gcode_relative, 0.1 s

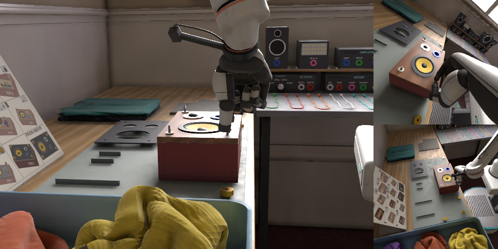R 452 91 116, 8 -3 -100, 7 -100 3, 3, tips 24 48 155, 26 80 158, 9 64 89, -14 61 80, -31 59 72. Base. Camera 257 999 347, 29 -93 -23, -96 -29 -2

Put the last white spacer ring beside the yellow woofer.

G91 G1 X0.1 Y0.1 Z-1.9 A0.0 B0.0 C0.0 S0.0
